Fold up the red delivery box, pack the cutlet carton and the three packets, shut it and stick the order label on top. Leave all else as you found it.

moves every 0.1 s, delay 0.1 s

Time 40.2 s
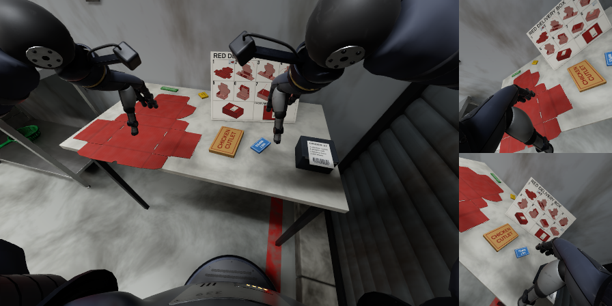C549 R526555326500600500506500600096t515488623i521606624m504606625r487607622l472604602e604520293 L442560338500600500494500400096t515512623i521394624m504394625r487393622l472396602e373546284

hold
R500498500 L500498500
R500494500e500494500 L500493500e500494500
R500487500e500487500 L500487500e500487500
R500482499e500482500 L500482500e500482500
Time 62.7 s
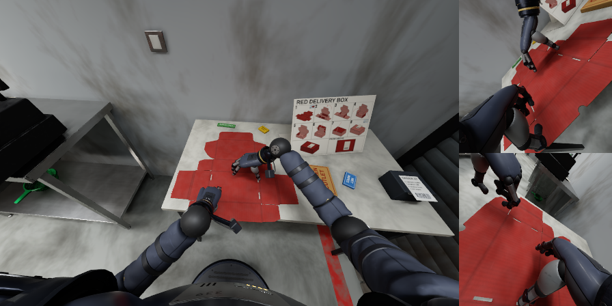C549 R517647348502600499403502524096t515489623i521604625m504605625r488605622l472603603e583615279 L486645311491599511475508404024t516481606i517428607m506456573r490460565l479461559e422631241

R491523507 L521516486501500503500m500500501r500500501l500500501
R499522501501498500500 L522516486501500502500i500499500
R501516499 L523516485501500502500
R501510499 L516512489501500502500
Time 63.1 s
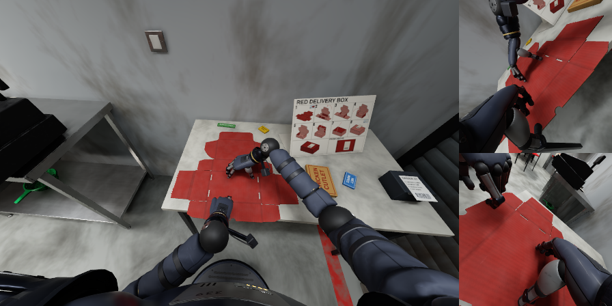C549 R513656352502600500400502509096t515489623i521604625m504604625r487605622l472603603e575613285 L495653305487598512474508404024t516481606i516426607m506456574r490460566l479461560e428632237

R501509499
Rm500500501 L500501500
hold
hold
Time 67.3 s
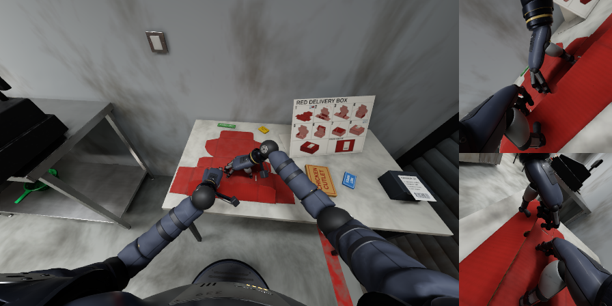C549 R511657354499600503400499509096t514490623i521604625m501611623r487605622l472603603e575613286 L485652342490595528475525407022t516478605i516426607m506456574r490460566l479461560e421629258

Rm506482503 L499507503
Rt509499499m506482503 Lt502504502
hold
Rt508501500m504484504
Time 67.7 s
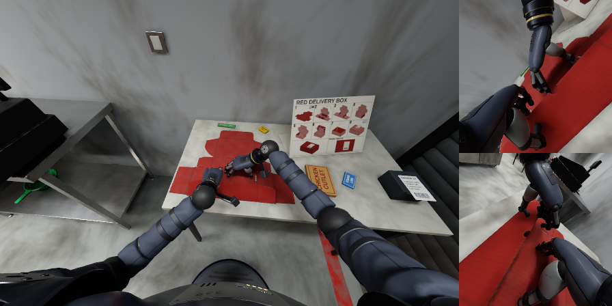C549 R511657354498600503400498509096t516488622i521604625m504606623r487605622l472603603e575614286 L485652342490595528475525406024t516480606i516426607m506456574r490460566l479461560e421629258

Rt505504501m503485504
Rt507505501 Lt503503501
Rt502505501m502488504
R505522496t504504501m501489504 L497508505500501500500t503502501
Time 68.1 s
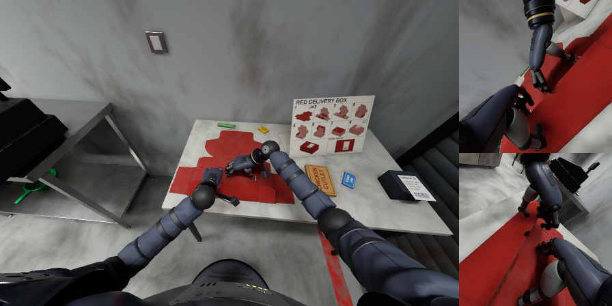C549 R512657354497600503400497509096t517489622i521604625m507601624r487605622l472603603e575614286 L484652342489595528474525406025t516482606i516426607m506456574r490460566l479461560e421629258

Rt498505501m501490504 L494507508500502500500t504501501
Rt502504501m501491504 L491507511499502500500
Rt502504501m500492504 L490508514499503500500t501500501
Rt501503501m500492504 L491508514t498499501
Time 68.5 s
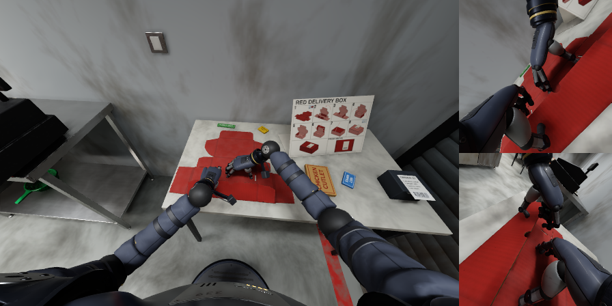C549 R511657354496600504401496510096t515490622i521604625m506602625r487605622l472603603e575614286 L483651344491596527472524407027t523484607i516426607m506456574r490460566l479461560e418628260

Rt499503501m500492504
Rt503502501m502493503 Lt495497500
Rm502493503 L495508508501500501500t494497500
Rt503502501m502493503 Lt493496500
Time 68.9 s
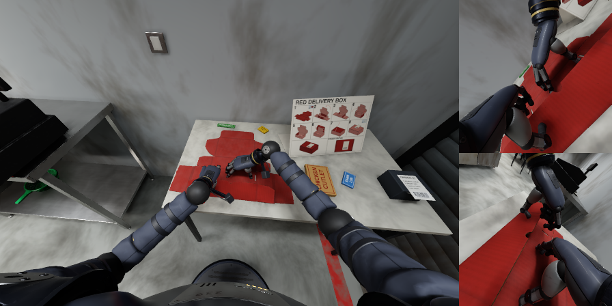C548 R511657354496600504401496510096t515491623i521604625m504602626r487605622l472603603e575614286 L482651345492596528470524408027t524484607i516426607m506456574r490460566l479461560e417628261

R503523497t504502500m502494502
Rt503502500 Lt492496500
Rt500503500m502495502 L495508508t492496499
R504523496t503502501 Lt492495499
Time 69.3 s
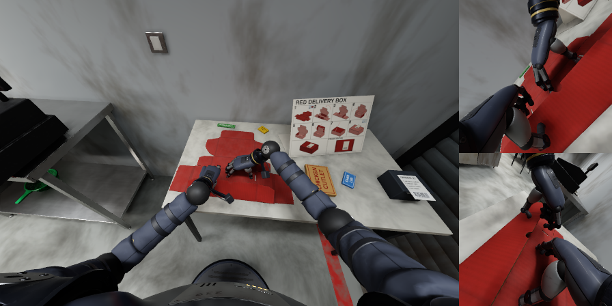C549 R511657354496600504401496510096t515491622i521604625m503602626r487605622l472603603e575614286 L482652345492596528470524408026t521483606i516426607m506456574r490460566l479461560e417628260

Rt500503501m503496503 L496508508
Rt504502501
Lt495496500
Rm504496502
hold
Rm504496502 Lt497497500
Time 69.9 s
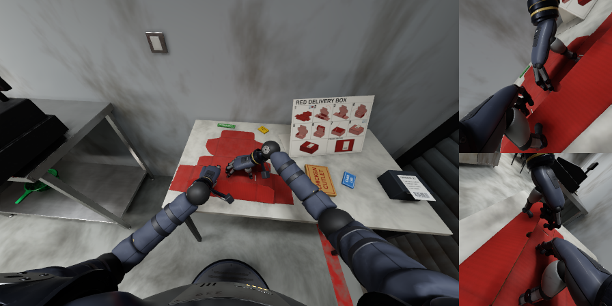C549 R512657354497600504401496510096t515492623i521604625m503603626r487605622l472603603e575614286 L482652345491596528470525408024t517481606i516426607m506456574r490460566l479461560e417628260

Rt502502500
Rt499502500m505497502
Rt503501500 Lt498497500
Rt503501501 L496502507
L496494506
Rt503501501 L497488499
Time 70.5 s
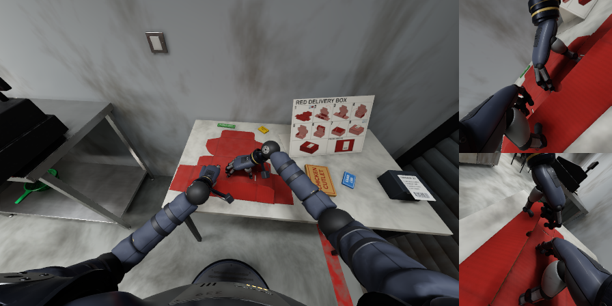C549 R512657354497600504401497511096t516492623i521604625m504603625r487605622l472603603e575614285 L481651345491595528470525408024t517480606i516426607m506456574r490460566l479461560e417628260

Rm504498503 L497487489
Rt501502500 L497489479t500499500
Rt502502500 L497492475e490499486
Rm503499503 L497499473t501500500
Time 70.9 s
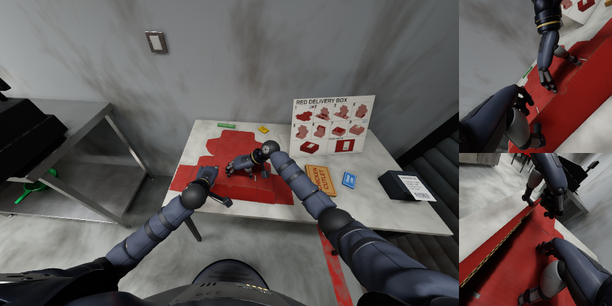C549 R512657354497600504401497510096t517492623i521604625m505603625r487605622l472603603e575614285 L480645338491595529470525408022t515479606i516426607m506456574r490460566l479461560e415627257

L497504474
L498506482t501502500
Rt500502501 L499504494
Rt502501500
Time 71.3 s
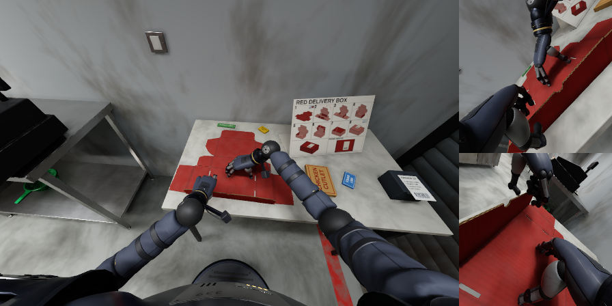C549 R512657354497600504401497510096t517492623i521604625m505604625r487605622l472603603e575614285 L479645328491595529470525408023t517480606i516426607m506456574r490460566l479461560e411627249

Rm502499502
Rt500501500
Rt502501501
hold
Rt501501501 L500503504
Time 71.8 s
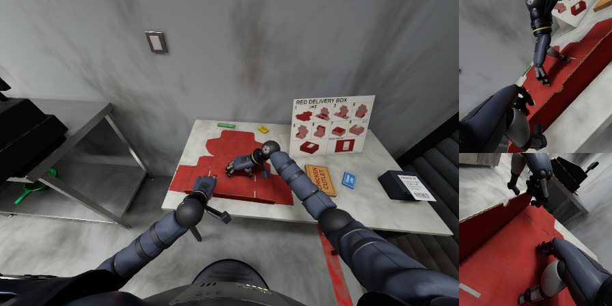C549 R512657354497600503401497510096t517492623i521604625m505604625r487605622l472603603e575614285 L479645328491595529470525408024t517480606i516426607m506456574r490460566l479461560e411627249

Rt500501500m502500502
Rt501501500m501500502
Rt502501500
Rt501502500
R502520497496500495500t502501500 L497502502t499505502i499495502
R497509503496504495500 L483506498503502499500t498510510i498486514
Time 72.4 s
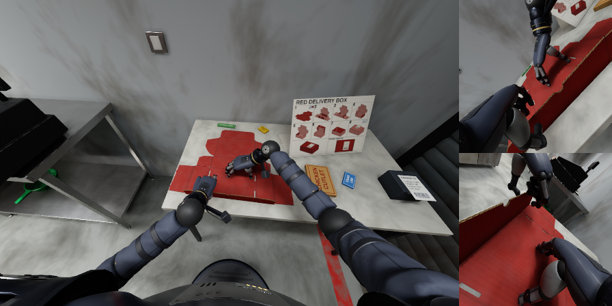C549 R512657354497600503401497510096t517492623i521604625m504604625r487605622l472603603e575614285 L479646328491595529470525408024t517480606i516426607m506456574r490460566l479461560e411627249

R496498506496507495500t500502501 L470508495505502497500t499514517i499487517
R511490503t502501501 L466501498504499491500t500513515i500492512
R529487499t498497501 L469493503502496487500t502508508i500496505
R540495495t499496500m498500499 L475497506500496489500t501502502i500497501e474480492
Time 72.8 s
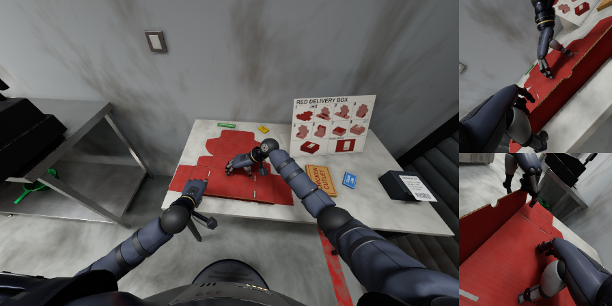C549 R513654354500600500401500516096t518494624i521604625m506604627r487605622l472603603e576613285 L469647326497594533471531409046t516495622i515411624m506456574r490460566l479461560e399621240

R538507494500501499500t500496500m498500498 L481505510499497493500t500501500
R523514497t498498499 L483506516500499496500t500501500
R506517500t498500500 L485503522t498501500
R499518501 L490501527
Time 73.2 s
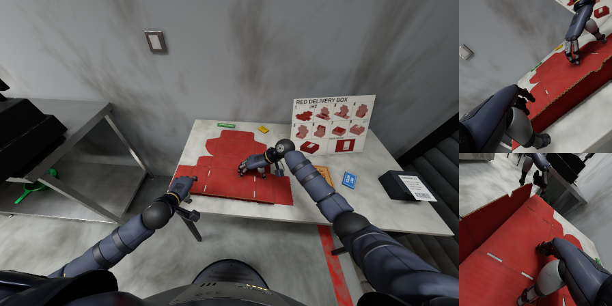C549 R527656352501600500401501517096t517489623i521604625m504604626r487605622l472603603e584613281 L459647331508594533479534408050t516498624i515408625m506456574r490460566l479461560e389614239

R500523500m499502501 L496501529500502501500t499500500
R501523499m498504502 L505502531499504501500
R501522499497500496500 L511502532499505500500
Rm498505503 L517502529500506500500
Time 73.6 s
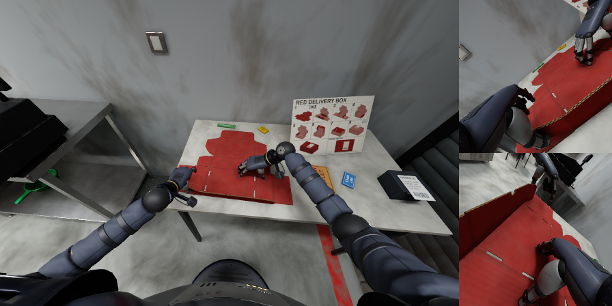C549 R527657354498600503401498517096t515488623i521604625m505601623r487605622l472603603e584614282 L458647344508594533476534409052t515500624i515408625m506456574r490460566l479461560e390614251

Rm497506503 L522503524499506500500t500498500
Rm497508503 L528504519494506502500
Rt500503501m497509503 L531506515488506504500t500497500
Rm497510503 L533508510484506506500
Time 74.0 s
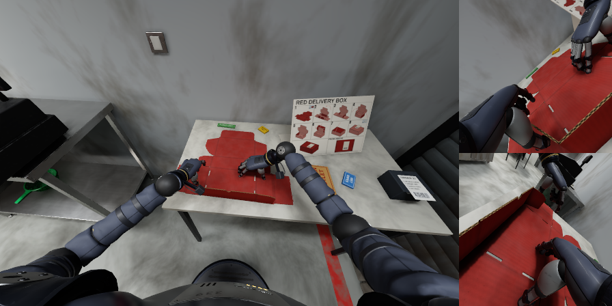C549 R527657354498600503401497517096t515488623i521604625m505600624r487605622l472603603e584614282 L468647353510595529468531410052t514500624i515408625m506456574r490460566l479461560e396616263

Rt500503501m496510502 L533509503482506507500t501497500e526498541
Rt500503501m496511502 L530510496481506508500t501498501
Rt500503501m495512501 L525510491481505508500
Rm495512501 L520509487485505507500
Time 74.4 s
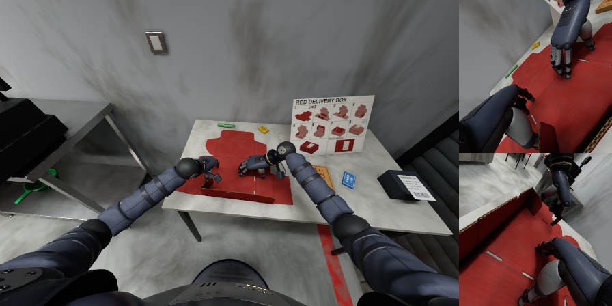C549 R527657354497600503401496516096t515489623i521604625m505601625r487605622l472603603e584614281 L481650352501600503457503410050t514497624i515408625m506456574r490460566l479461560e407615281

Rm495513501 L514508486489505506500
Rm494513500 L508506489493503504500t502500500
Rm494513500 L504504494496502501500
Rm494514500 L502503498498501500500
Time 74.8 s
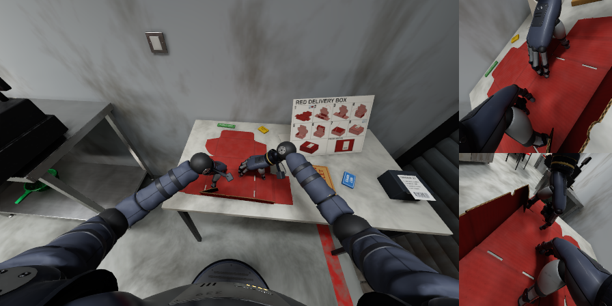C549 R527657354497600503401496516096t515490624i521604625m505602626r487605622l472603603e584614281 L488653344491599487452484414049t514496625i515408625m506456574r490460566l479461560e414615286

Rm494514499 Lt502502499
Rm494515499
L499503504t501503499
Rm495512499 Lt501503500
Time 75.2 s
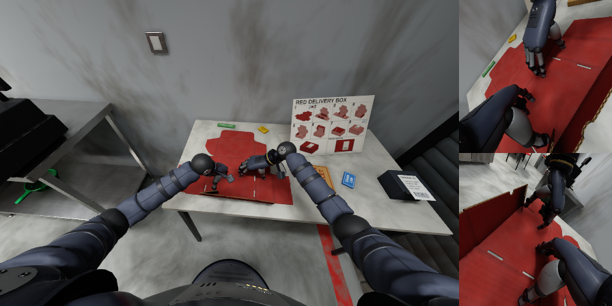C549 R527657354497600503401496516096t515490624i521604625m503605626r487605622l472603603e584614281 L488653343491599486451483414049t515497624i515408625m506456574r490460566l479461560e414615286

hold
Rm497504500
R501521499m499500501
Ri500499500m503492501 L499501505501500499500t500501500
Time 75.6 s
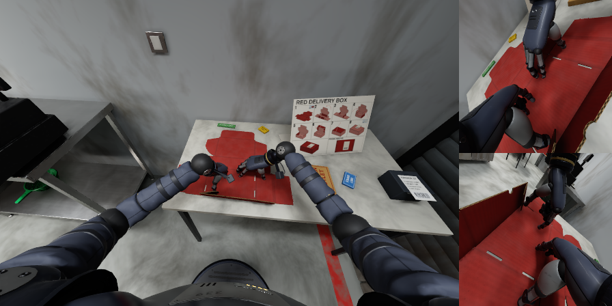C549 R527657354499600502401498517096t515488623i521604625m500617624r487605622l472603603e584614281 L488653343491599485451483414051t516498624i515408625m506456574r490460566l479461560e414615286

Rt500508502i500496501m504487502 L495497514505498497500t499501500
Rt500513503i500494501m504486502 L488492522510495495500
Rt499512503m503487503 L480487523514494492500
R503521498t499511503i499496501m502487502 L474484520517494491500
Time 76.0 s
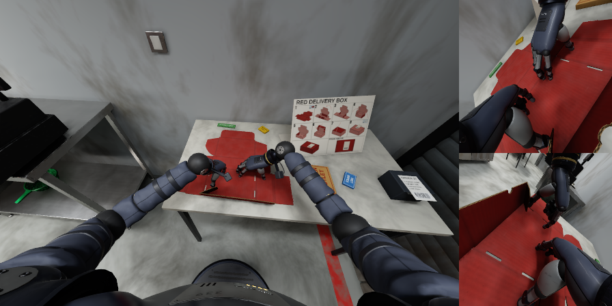C549 R526657354499600502401498517096t516487623i522603625m502615623r487605622l472603603e583614281 L486651347496600493454492412052t515499624i515408625m506456574r490460566l479461560e412615284

Rt499509503i499497502m502489503 L469483514517494492500t500499500
Rt499507502i499498501 L467486509513496494500t500497499i500505496
Rt499508502 L465493504506507497500t501492494i501513483
Rt499507502 L463500501501518500500t501488486i501512483
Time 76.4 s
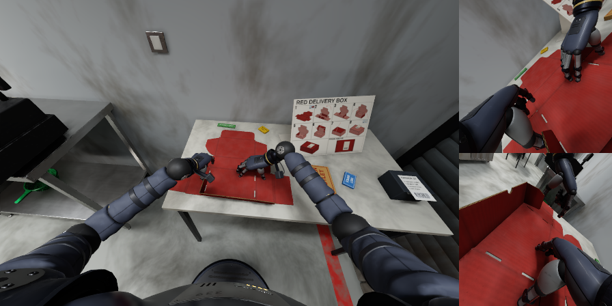C549 R527657354499600502401498517096t516488623i521603625m502612623r487605622l472603603e584614282 L473643354507598517461519410050t515498624i515410624m506456574r490460566l479461560e399613274

L462501501499522501500t500489484i501509488
Rt500512503i500497501m502490503 L462501501498522501500t500491488i500503497
Rt500517504i499494502m502488503 L465503503498522502500t500496494i500503499
L469506506500522502500t500497498
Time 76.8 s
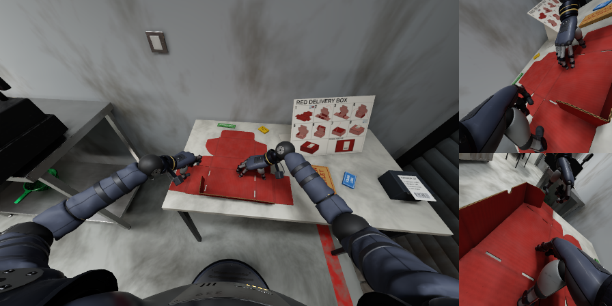C549 R527657354498600502401498517096t516487623i521602625m502612623r487605622l472603603e584614281 L457642353511598515436519425029t516484608i516424608m506456574r490460566l479461560e381596271

R503521498 L476510511502522503500t500499500i501503499l500500499
L481513514503522504500t500497500i501505499m500500497r500500498l500500498
L484514514504522505500t500499500i500501500m500500499r500500499l500501500
L483514515505522505500i499498501m500500501r500500501
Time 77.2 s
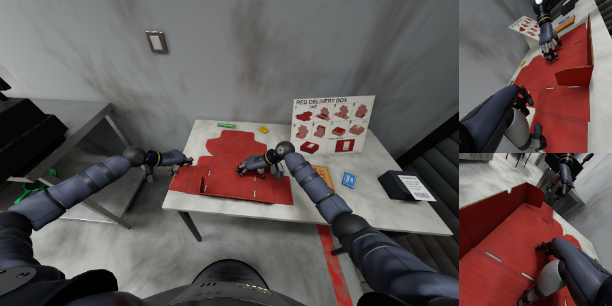C549 R527657354499600502401498517096t516488623i521602625m502612623r487605622l472603603e584614282 L445646356511598514415517450024t516481607i517427607m506456574r490460566l478460559e377589274

L483515514505522505500r500500501
L483514515505522505500m500500501
L483514515505522505500
L486516513504520505500
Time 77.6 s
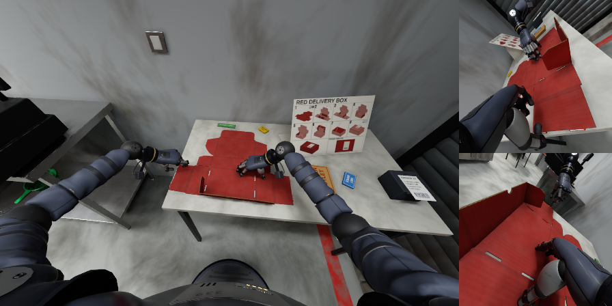C549 R526657354499600502401498517096t516488623i521602625m502612623r487605622l472603603e584614281 L437651361509598519402513482024t516480606i516426608m506456574r490460566l478462560e382592280

L494520508502512503500
L501522504
L504518502
L504510502
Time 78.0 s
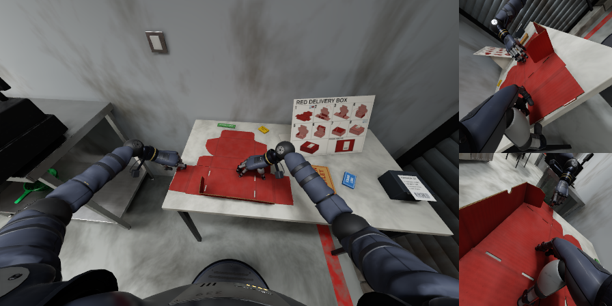C549 R526657354499600502401498517096t516488623i521602625m502612623r487605622l472603603e584614281 L434658364509597521400509502024t516480606i516426608m506456574r490460566l478462560e388595285

L506505502
L508503502
L511502501
L512501501
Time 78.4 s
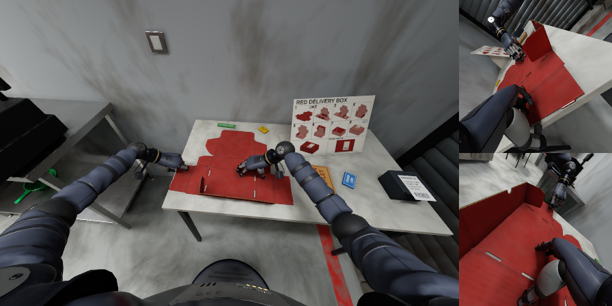C549 R526657354499600502401498517096t516488623i521602625m502612623r487605622l472603603e584614281 L437661364509597521400509501024t516480606i516426608m506456574r490460566l478462560e389597285

hold
L507502502
hold
Lt501497498
Lt501496498
L507501502
L509500502t502495498
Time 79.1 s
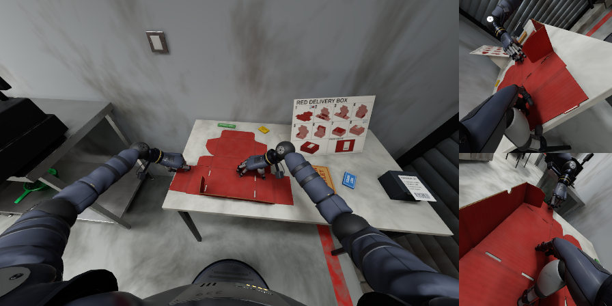C549 R527657354499600502401498517096t516488623i521602625m502612623r487605622l472603603e584614281 L439660364508597521400508501027t516483607i516426608m506456574r490460566l478462560e390597285

L509497502499500497500t502494497e499497501
L509493502499500495500
L510488501500500493500t502493496
L513485500500500491500t501492495
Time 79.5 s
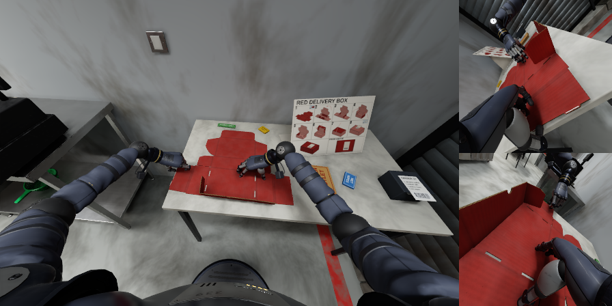C549 R527657354499600502401498517096t516488623i521602625m502612623r487605622l472603603e584614281 L439659364511597521401511501028t517484608i516426608m506456574r490460566l478462560e389596285

L517482500499501489500
L520481500499501487500
L524482499499500486500t501494496
Rt500513503i500497500m502491502 L528486499498500485500
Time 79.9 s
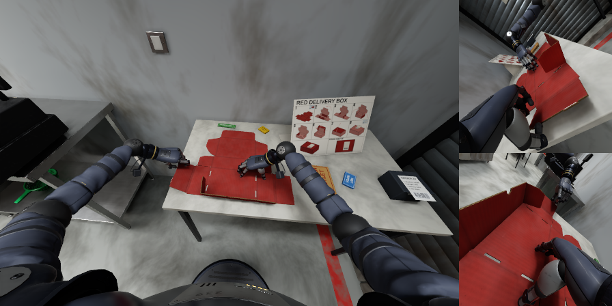C549 R527657354498600502402498517096t515489623i521600626m502609624r487605622l472603603e584614282 L442649364525594522403526501024t518480605i516426608m506456574r490460566l478462560e388596284

Rm502492502 L531491499498501485500t501498499
Rt501512503i500498501 L530496499499501487500t501502501
Rt501510503i500498501 L528502499499500490500t501504503
R501522498t500508502i500499501m501494502 L524506499499499494500t501506503
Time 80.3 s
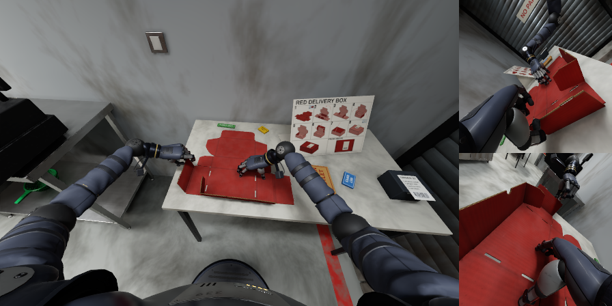C549 R527657354498600502402498517096t515489623i521602625m503609623r487605622l472603603e584614282 L453641362544587521410545502017t518473602i516426608m506456574r490460566l478462560e389599283

Rt500506502 L518509500500500498500t501508504
Rt500505501i500501499m501495502 L510508502498502503500t500502502i501505500
Rt500504501 L503512500488509511500t498503502i501510500
Rt500504501 L496514500482514517500t498498500i500503499m500500499r500500499l501499499
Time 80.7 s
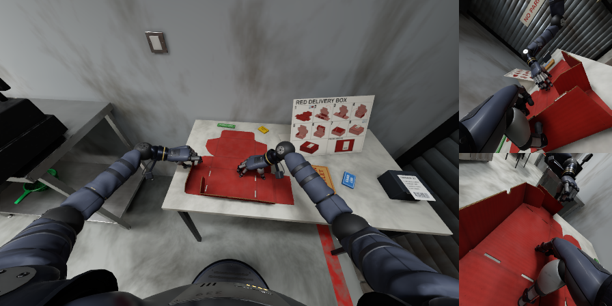C549 R526657354498600502401498517096t515488623i521600626m503608623r487605622l472603603e584614282 L461643361546587519412547502023t518480606i516427608m506456574r490460566l478462560e392602283

Rt500505502 L491509502487510519500t499497500m500500497r500500498l501499498e508480528
Ri500503499 L489503503496503518500t500493499i500501499r500500497e497482513
R502521497t500505502 L490500503500500514500m500500497r500499498l500500498e494487505
Rt500506502 L494500504501500509500t501495499i501504499m500500498r500499498l500500498
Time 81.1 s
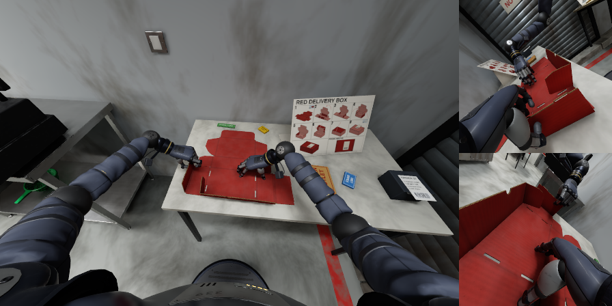C549 R526657354498600502401498517096t515487623i522600626m504607623r487605622l472603603e583614281 L456647359523597499403523507019t516478606i517431607m506456572r490460564l479461558e395594293

R503521497i500502499 L498502504500500505500t501495499i501504499m500500498r500499498
Ri500503499 Lt501495499i501504499m500500498l500499498
Rt500504501 Lt500495499i500504499r500500498
Lt500493499i500504499
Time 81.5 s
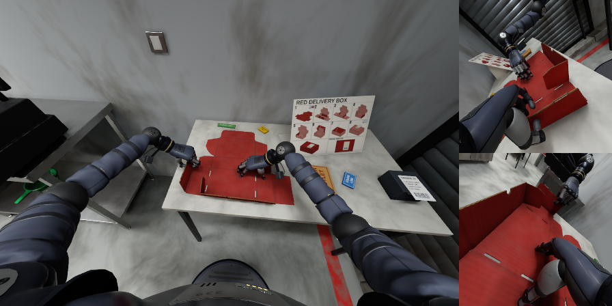C549 R527657354498600502402498517096t515488623i521600626m503608623r487605622l472603603e584614281 L454646359514599499401514508012t517473605i518436606m506456569r490459562l479460556e394592294

Ri500503499m501496502 Lt501493498i501504499m500500499
Rt500506502i500502499 Lt501492498i501505499r500500499l500500499
Rt500505502 Lt501491497i500505499m500500498
Ri500503499 Lt501490496i500505499r500499499
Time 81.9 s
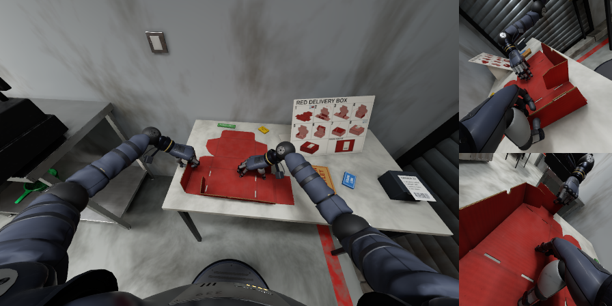C549 R527657354498600502402498517096t515487623i521600626m503608623r487605622l472603603e584614281 L454646359514599500401514508007t517470606i519441605m506456569r490459560l478460555e394592294

Rt500506502i500502499 Lt501490496r500499499
Rt500508502i500501499m501495502 Lt501490495i500503499l501500499
Lt501490495i500502499m500500497r500500499
Lt501489494i500502499m500500497l500499499
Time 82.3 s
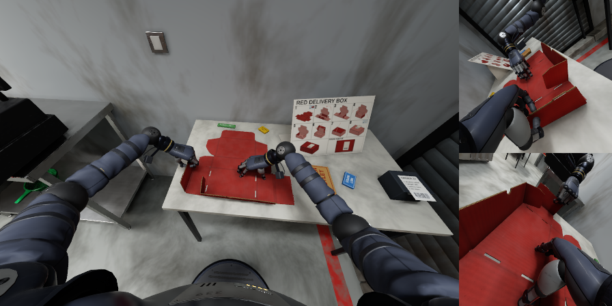C549 R527657354498600502402498517096t515488623i521600626m503608623r487605622l472603603e584614281 L454647359513599500401513508003t517468607i519446604m506454570r490458559l478460554e394592294

Rt500505502i500502499m501496502 Lr499500499l500499499
Ri500503499 Lt501489493i500502499m500501498r499499499
Rt500504502 Lt502489493m500501498r500499498l500500499
Rt500504501 Lt502488493i501502499m500500498l500500499
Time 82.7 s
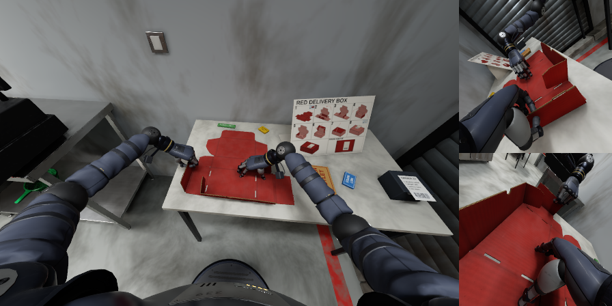C549 R527657354498600502402498517096t515488623i521600626m503607623r487605622l472603603e584614281 L454647359513599500401513508002t517467607i520447603m506452569r490458558l478459553e394592294

Ri500503499 Lt502488492
Rt500503501 Lt502488492i500502499
Lm500501498
Ri500503499m501497502 Lr499500499l500499499
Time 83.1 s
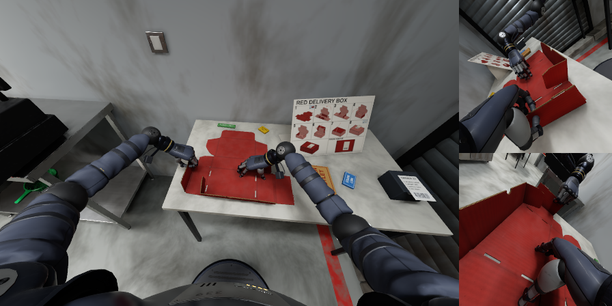C549 R527657354498600502402498517096t515488623i521600626m503607623r487605622l472603603e584614281 L454647359513599500401513508001t517466606i520449602m506450569r490457557l478459552e394592294

hold
hold
hold
Ri500503499 L505496503
L505488503
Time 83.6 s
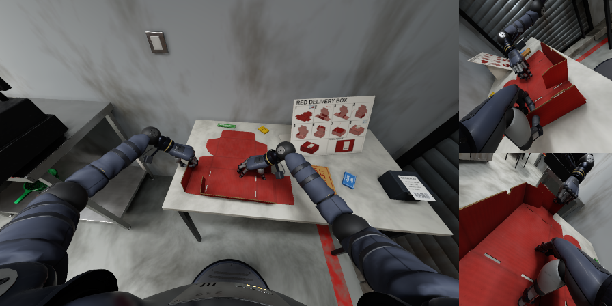C549 R527657354498600502402498517096t515488623i521600626m503608623r487605622l472603603e584614281 L454646359513599500401513508001t517465606i520450602m506450569r489457556l478458551e394592294

L507480502r500499500
L511475502m500501499
L517473501
Rt500507502i500501500m501495502 L522474501t502486492i501507498
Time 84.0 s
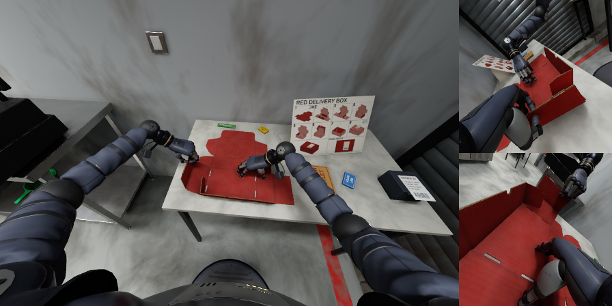C549 R527657354498600502402498517096t515487623i521601626m503608623r487605622l472603603e584614281 L457637359513599500401513508000t517465606i520449602m506450569r490457556l478458551e393590295

Rt500509502 L528478500t502484492
R501521498t501507502 L532482499
Rt501505502i500501500 L531488499t502483491i501508496m500501498
L527494500t502482490i501509495e508498508
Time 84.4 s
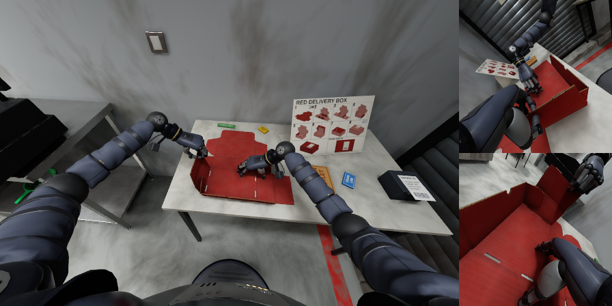C549 R527657354498600502401498517096t515488623i521601626m503608623r487605622l472603603e584614281 L469628357513599499401513508000t517464607i520450604m506450570r490457556l478458551e395588298

Rt500504501m501496502 L516497501i501510494
R502521497t500505502 L504499503t502486492i501507495m500501499
L492501504t500495497i500502498m500501500
Rt500504501 L481502506500500500500t500499499i500500499m500500501
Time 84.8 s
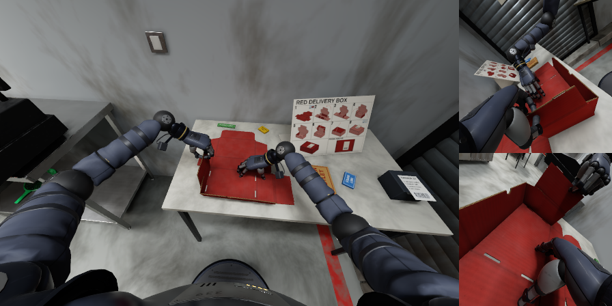C549 R527657354498600502401498517096t515488623i521601626m503608623r487605622l472603603e584614281 L474627357514599499401514508000t517465608i520451605m506450569r490457556l478458551e397588300

Ri500502499 L474506511500500505500t500501499i500499499
R502521497t500507502i500501500m501495502 L472511518500500509500t500502499i500497499
Rt500506502 L477514526500500511500t500503499i500496500
Ri500502499m501496502 L484515532500500512500t500508499i499489501m500501500r500501502l500501501
